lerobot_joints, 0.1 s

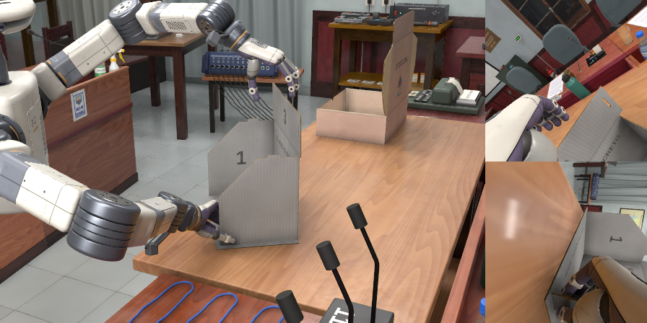R joints 80 48 -110 117 5 -28 14, 553 -81 19, 79 0 -61, 0 100 1, 0, tips 11 38 124, 20 50 125, 4 52 124, -12 53 121, -28 51 109. L joints 123 18 -106 76 89 -56 38, 677 10 347, 21 0 -98, -90 40 -20, 73, tips 15 -2 124, 21 -90 126, 4 -90 125, -13 -91 122, -27 -90 109. Torso joints 592. Camera 400 -1350 695, 14 93 -35, 99 -15 -1
{"right_j1.pos": 80.4, "right_j2.pos": 48.2, "right_j3.pos": -109.6, "right_j4.pos": 117.0, "right_j5.pos": 5.3, "right_j6.pos": -28.2, "right_j7.pos": 13.9, "right_grip.pos": 0, "right_thumb_x.pos": 11.2, "right_thumb_y.pos": 37.5, "right_thumb_z.pos": 124.3, "right_index_x.pos": 20.5, "right_index_y.pos": 50.4, "right_index_z.pos": 124.8, "right_middle_x.pos": 4.0, "right_middle_y.pos": 52.1, "right_middle_z.pos": 124.0, "right_ring_x.pos": -11.8, "right_ring_y.pos": 52.6, "right_ring_z.pos": 121.2, "right_little_x.pos": -28.3, "right_little_y.pos": 51.0, "right_little_z.pos": 108.9, "left_j1.pos": 122.8, "left_j2.pos": 18.3, "left_j3.pos": -105.7, "left_j4.pos": 75.6, "left_j5.pos": 89.4, "left_j6.pos": -55.5, "left_j7.pos": 37.9, "left_grip.pos": 76, "left_thumb_x.pos": 15.0, "left_thumb_y.pos": -2.3, "left_thumb_z.pos": 124.1, "left_index_x.pos": 21.3, "left_index_y.pos": -90.5, "left_index_z.pos": 125.9, "left_middle_x.pos": 3.9, "left_middle_y.pos": -90.3, "left_middle_z.pos": 125.4, "left_ring_x.pos": -12.7, "left_ring_y.pos": -91.1, "left_ring_z.pos": 122.0, "left_little_x.pos": -27.1, "left_little_y.pos": -90.3, "left_little_z.pos": 108.8, "t1.pos": 592.3}

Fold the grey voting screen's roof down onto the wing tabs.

{"right_j1.pos": 79.8, "right_j2.pos": 47.6, "right_j3.pos": -110.3, "right_j4.pos": 115.7, "right_j5.pos": 5.8, "right_j6.pos": -27.5, "right_j7.pos": 14.0, "right_grip.pos": 0, "right_thumb_x.pos": 16.0, "right_thumb_y.pos": 52.1, "right_thumb_z.pos": 119.7, "right_index_x.pos": 20.7, "right_index_y.pos": 44.9, "right_index_z.pos": 122.8, "right_middle_x.pos": 4.1, "right_middle_y.pos": 51.0, "right_middle_z.pos": 123.3, "right_ring_x.pos": -11.8, "right_ring_y.pos": 52.5, "right_ring_z.pos": 121.2, "right_little_x.pos": -28.4, "right_little_y.pos": 50.7, "right_little_z.pos": 109.2, "left_j1.pos": 119.3, "left_j2.pos": 11.9, "left_j3.pos": -105.3, "left_j4.pos": 65.9, "left_j5.pos": 90.2, "left_j6.pos": -56.4, "left_j7.pos": 37.0, "left_grip.pos": 76, "left_thumb_x.pos": 14.8, "left_thumb_y.pos": -1.6, "left_thumb_z.pos": 123.8, "left_index_x.pos": 21.3, "left_index_y.pos": -90.7, "left_index_z.pos": 125.9, "left_middle_x.pos": 3.9, "left_middle_y.pos": -90.2, "left_middle_z.pos": 125.3, "left_ring_x.pos": -12.3, "left_ring_y.pos": -90.5, "left_ring_z.pos": 121.6, "left_little_x.pos": -27.7, "left_little_y.pos": -93.0, "left_little_z.pos": 107.7, "t1.pos": 591.4}
